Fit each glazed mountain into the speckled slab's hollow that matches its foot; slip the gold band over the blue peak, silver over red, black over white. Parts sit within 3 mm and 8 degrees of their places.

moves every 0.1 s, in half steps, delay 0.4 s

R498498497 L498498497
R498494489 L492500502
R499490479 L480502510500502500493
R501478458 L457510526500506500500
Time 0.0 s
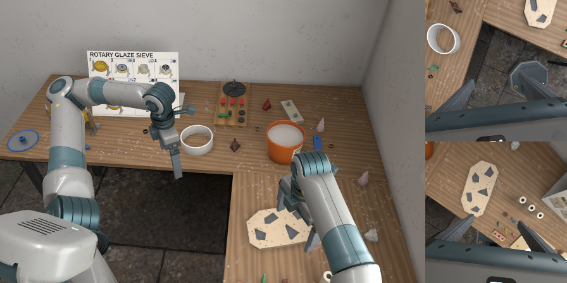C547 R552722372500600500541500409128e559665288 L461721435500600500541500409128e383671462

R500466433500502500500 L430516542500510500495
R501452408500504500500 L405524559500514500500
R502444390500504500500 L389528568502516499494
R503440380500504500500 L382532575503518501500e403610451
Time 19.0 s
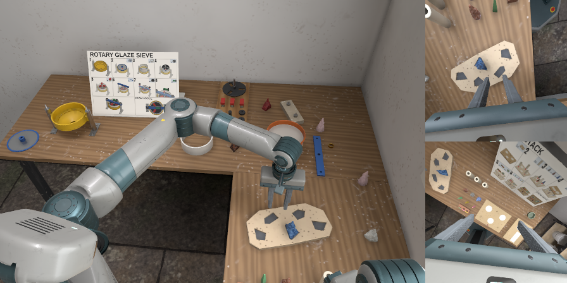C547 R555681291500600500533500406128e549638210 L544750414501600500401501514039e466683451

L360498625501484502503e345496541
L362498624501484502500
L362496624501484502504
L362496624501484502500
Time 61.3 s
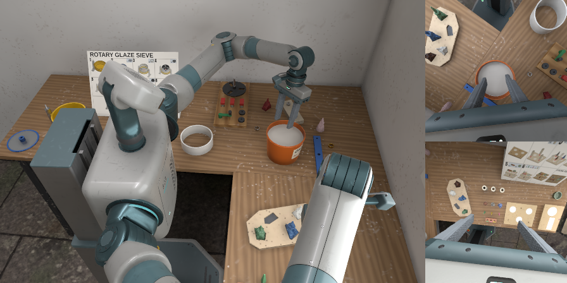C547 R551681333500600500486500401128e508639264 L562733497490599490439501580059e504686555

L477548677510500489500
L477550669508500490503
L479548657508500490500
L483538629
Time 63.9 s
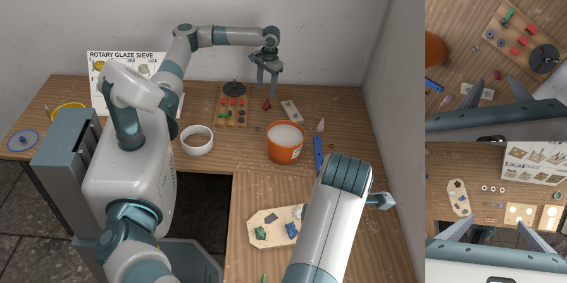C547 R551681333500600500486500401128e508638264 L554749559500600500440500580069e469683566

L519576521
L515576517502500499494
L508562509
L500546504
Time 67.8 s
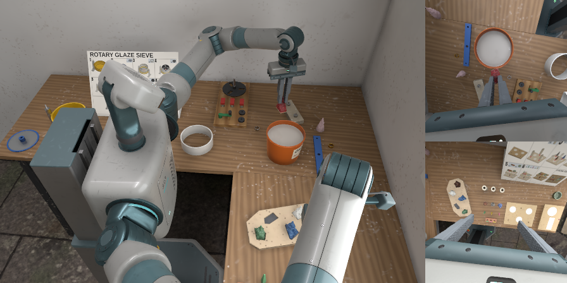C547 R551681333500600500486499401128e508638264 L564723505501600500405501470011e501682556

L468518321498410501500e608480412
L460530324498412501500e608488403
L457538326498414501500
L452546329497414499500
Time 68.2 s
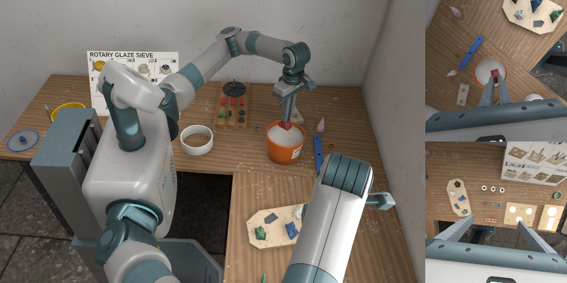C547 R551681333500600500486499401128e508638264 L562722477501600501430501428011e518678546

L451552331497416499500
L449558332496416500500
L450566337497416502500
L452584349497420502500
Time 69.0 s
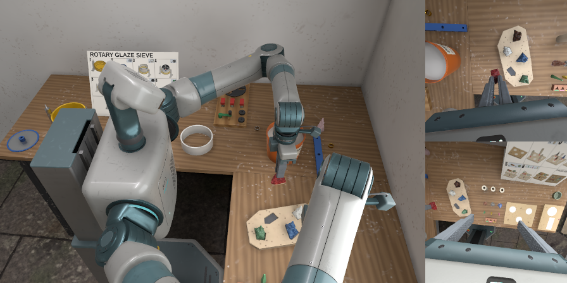C547 R551681333500600500486500401128e508638264 L549738424500600501517501401011e550678508

L494574490
L495544496
hold
hold
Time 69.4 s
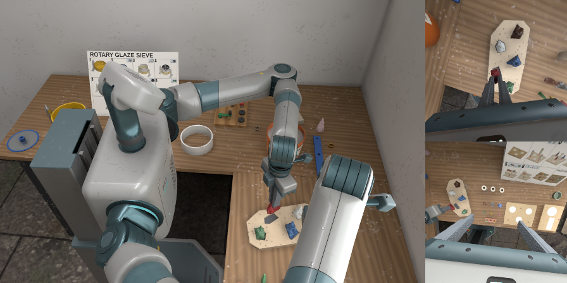C547 R551681333500600500486500401128e508638264 L546755412500600501543501410011e555690496

hold
hold
hold
hold
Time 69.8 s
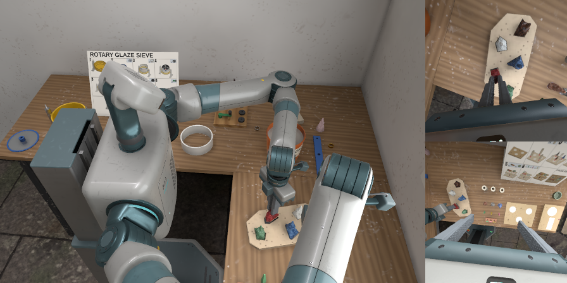C547 R551681333500600500486500401128e508638264 L545761411500600500545500411011e555694495

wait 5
L499498503
L499498505
hold
hold
hold
hold
L498500501
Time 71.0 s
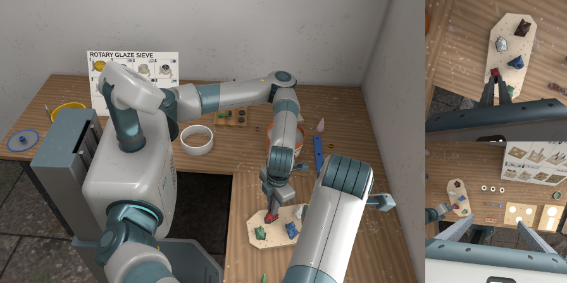C547 R551681333500600500486500401128e508638264 L546761412500600500545500411011e555694496

L497504502
L497506502
L497508502500498500500
L497510502
L497512502
L498512501
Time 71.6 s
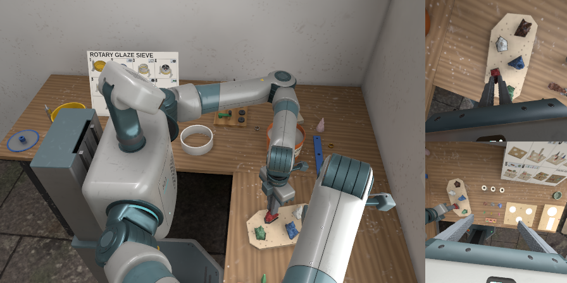C547 R551681333500600500486500401128e508638264 L545762412500600500545500411011e555694496

L498510501
L498510501e499504503
L499512503e499502503
L499498503e500502500
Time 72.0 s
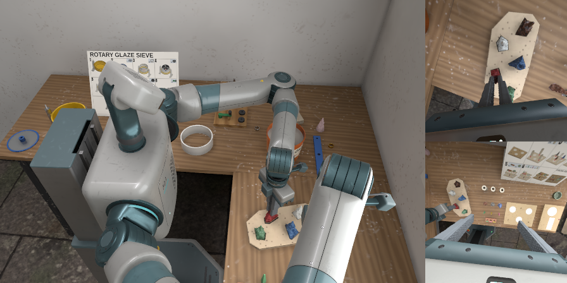C547 R551681333500600500486500401128e508638264 L545764412500600500546500411011e555695496

Le500502500
L498490501500500500500
hold
hold
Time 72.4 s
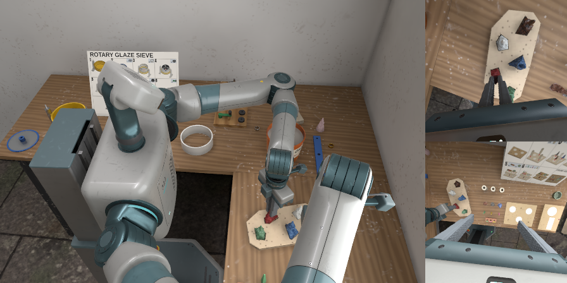C547 R550681333500600500486500401128e508638264 L545765412500600500546500411011e555696496

hold
hold
L498498501500504500500
L498498501500508500500
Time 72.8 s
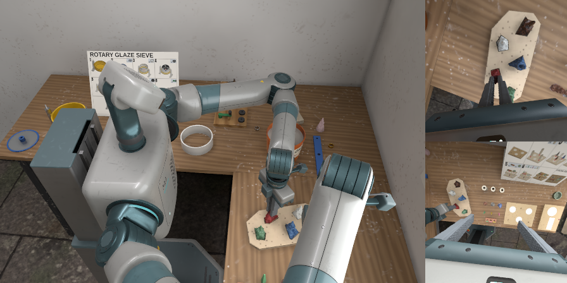C547 R551681333500600500486500401128e508638264 L545764412500600500546500411011e555696496

L497500502500510500500
L497502502500510500500
hold
L498504501
L498506501
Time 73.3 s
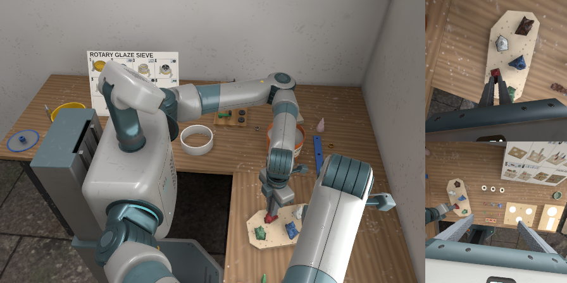C547 R551681333500600500486500401128e508638264 L545764412500600500543500410011e555696496

hold
L497504499
hold
L498502501
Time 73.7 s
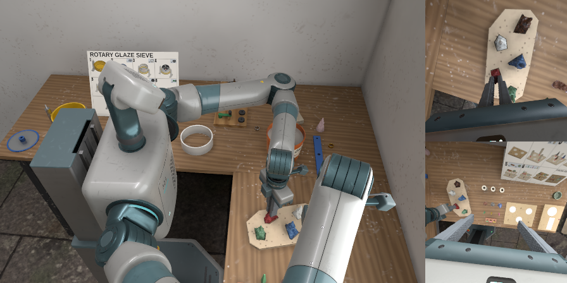C547 R551681333500600500486500401128e508638264 L545765412500600500540500408011e555696496

hold
hold
L498498501
hold
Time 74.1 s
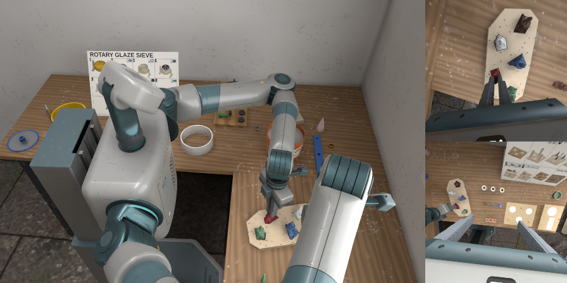C547 R551681333500600500486500401128e508638264 L545765412500600500540500408011e555696496

hold
hold
L498498501500500500519
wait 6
L498488501
L500472504499502498500
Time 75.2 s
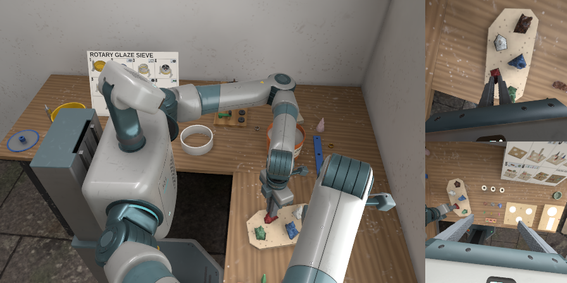C547 R551681333500600500486500401128e508638264 L545765412499600500540500408031e555696496

L511444514499506498500
L526422531500510500506
L557422564500514500500
L586438593500518500505
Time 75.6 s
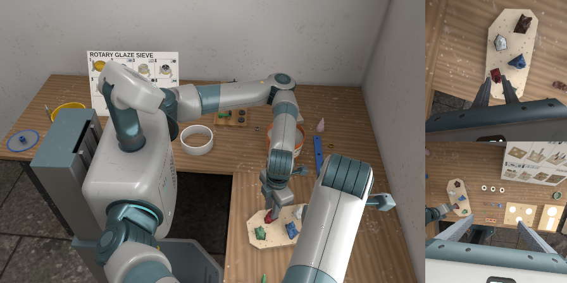C547 R551681333500600500486500401128e508638264 L545764412500600500540500408030e555695496

L607460618500522500500
L616478629500522500505
L622490635500522500500
L622494635500522500505
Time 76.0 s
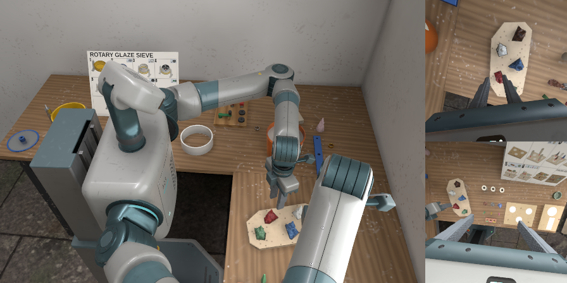C547 R551681332500600500486500401128e508638264 L553753419500600500534500406041e552688504

L624496634502522499500e458490562
L624496634502522499504
L625496635501520497500
L623498636501520497505
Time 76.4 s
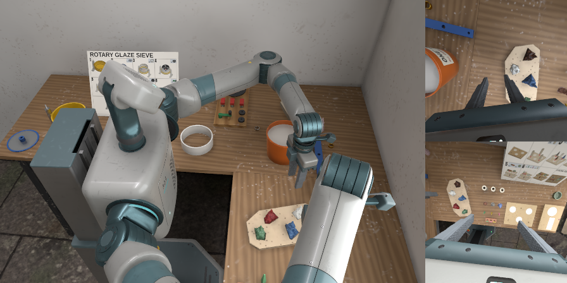C547 R551681333500600500486500401128e508638264 L572750440499600499522499402051e543687520

L623498636501520497500
L625498635501522497505
L624498634501522497500
L622498630503522498504e526490469
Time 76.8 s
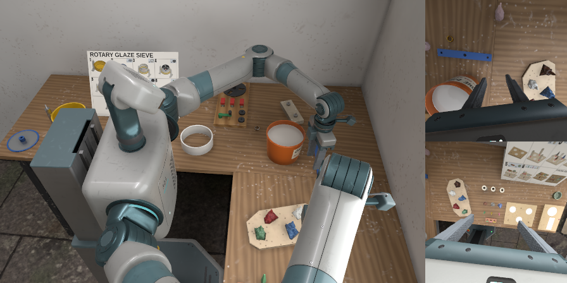C547 R551681333500600500486500401128e508638264 L592749461499600499510499401060e538685527

L614498621503520498500
L601496607502518496500
L577496582502514496500
L553496557
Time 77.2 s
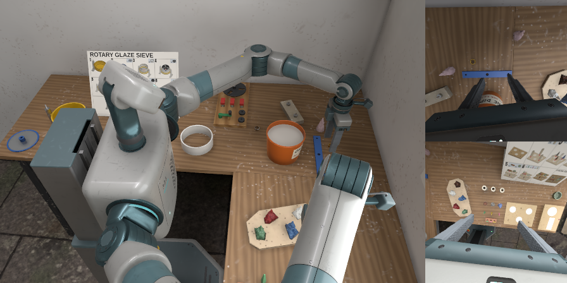C547 R551681333500600500486500401128e508638264 L612750482498600498498498400069e539685526

L528496532
hold
L505498504
hold
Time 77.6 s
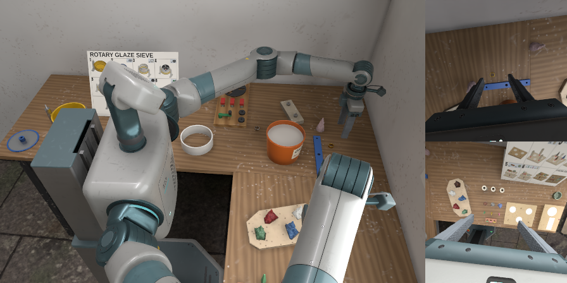C547 R551681333500600500486500401128e508638264 L626749497499600498490498401069e543684520

hold
hold
hold
hold
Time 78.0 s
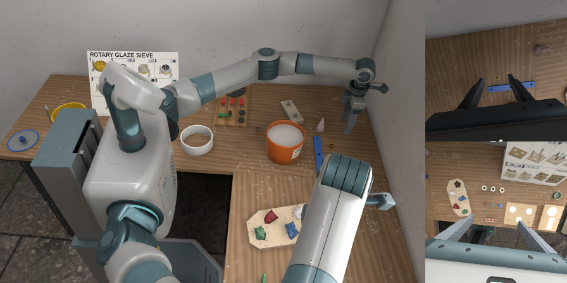C547 R551681333500600500486500401128e508638264 L628749499500600499489499401069e544684518

hold
L496498498
L495496496
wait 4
L496508500
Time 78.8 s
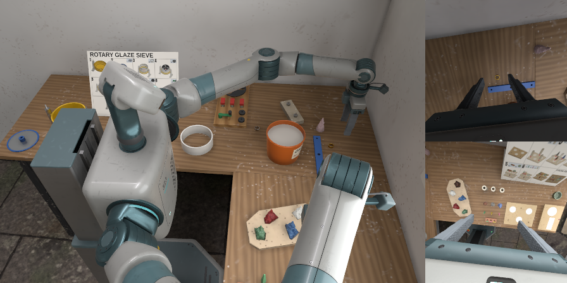C547 R551681333500600500486500401128e508638264 L628749499500600500489500401069e544684518

L488522500500502500491
L478546502
L469570502500500500482
L463592504
L461604505500500500492e479546524
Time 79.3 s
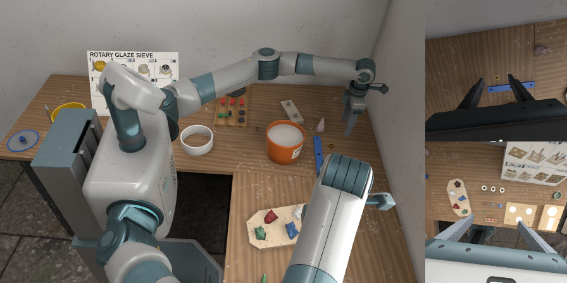C547 R551681333500600500486500401128e508638264 L627750499500600500489500401069e544685519

L467598503e484542516
L475586501500500500496
L484564500
L490546499
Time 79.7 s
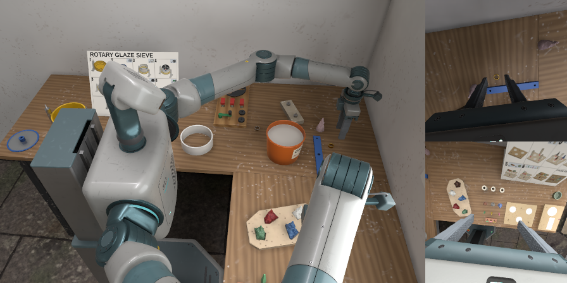C547 R551681333500600500486500401128e508638264 L623761499500600500489500401041e540691523

L495526499
hold
hold
hold
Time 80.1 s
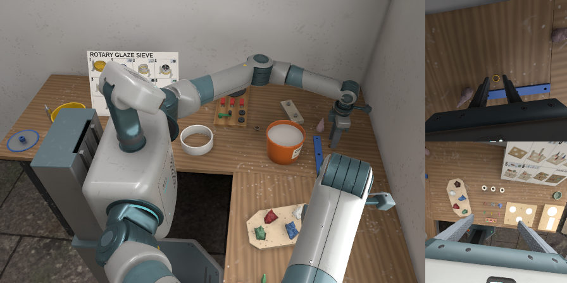C547 R551681333500600500486500401128e508638264 L619775500499600500489500401038e539696525

hold
L499498498500500500462
hold
hold
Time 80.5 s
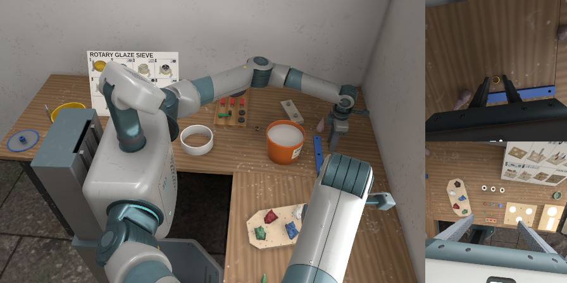C547 R551681333500600500486500401128e508638264 L619777499499600500489500401038e539697525

L498496501
hold
hold
hold
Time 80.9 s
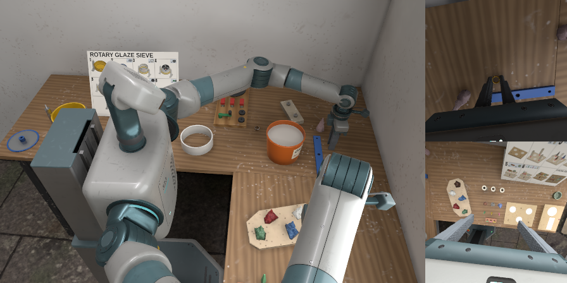C547 R551681333500600500486500401128e508638264 L619777499499600500489500401020e539697525

hold
L497484499
L497466499
L498432497502502499500
L493402492500504500500
L480378470500508500500
L464368443500510500500e496442509
L442388406500512500500e499452505
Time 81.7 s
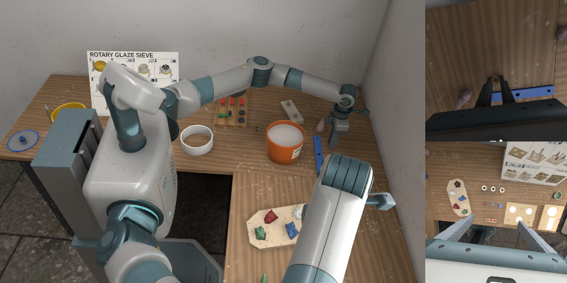C547 R551681333500600500486500401128e508638264 L619775500500600500489500401020e538695525

L425420377500514500500e503462501
L412454357501514502500
L407474348499514503500
L404484343499514503500
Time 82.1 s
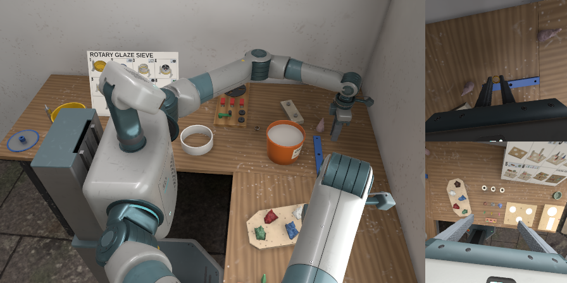C547 R551681333500600500486500401128e508638264 L616756494501600500485500401020e537687528

L403488341498514501500
L403492341498514501500e540496446
L403492341498514501500
L403492341499514503500
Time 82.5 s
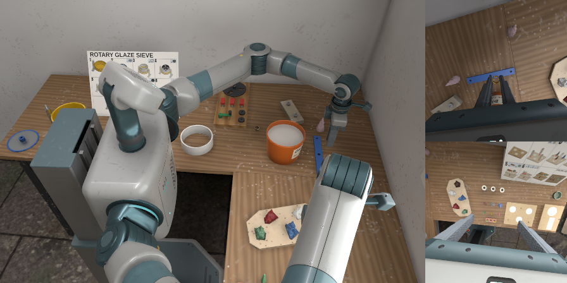C547 R551681333500600500486500401128e508639264 L604748472501600501477501403020e538684526

L403494341499514503500
L403492341498514501500
L404492343498514501500
L403494344498516501500e554500379
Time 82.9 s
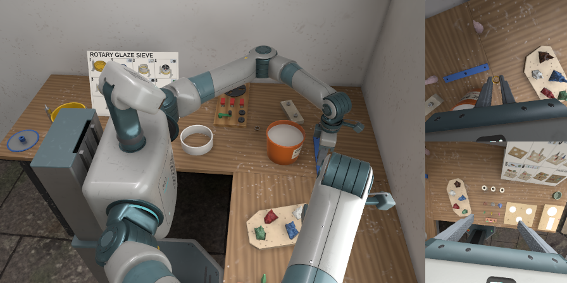C547 R551681333500600500486500401128e508638264 L589747447501600501470501405020e545684518

L405502347498514501500e548500374
L416520366498514501500
L431538392498510501500
L454548430498508501500
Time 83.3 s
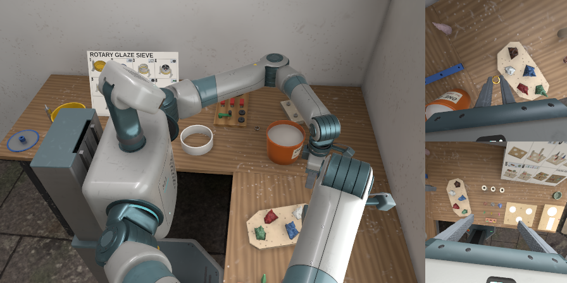C547 R551681333500600500486500401128e508638264 L574746422501600501463501407020e553684501

L474546464
L490532487
hold
hold
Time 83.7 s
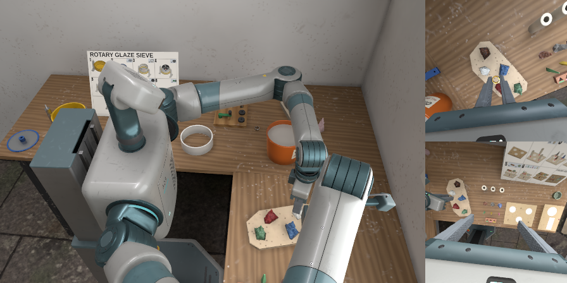C547 R551681332500600500486500401128e508638264 L562750401500600501456501410020e559686484

hold
hold
hold
hold
